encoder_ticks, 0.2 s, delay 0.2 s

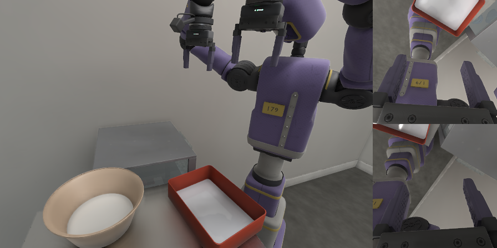R joints 164 63 -119 110 130 -113 44, 242 -236 439, 1 -1 -100, 6 -100 1, 68. L joints 145 -6 -112 53 146 -103 55, 324 -52 471, 0 0 -100, 0 -100 0, 68. Torso joints 418. Camera 724 60 486, -76 -52 -39, -57 82 4
3912,2762,694,3303,3527,765,2550,68,3700,1983,776,2652,3709,874,2676,68,418

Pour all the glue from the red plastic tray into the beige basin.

3699,2723,801,3263,3406,829,2414,68,3701,1983,776,2651,3710,873,2677,68,418
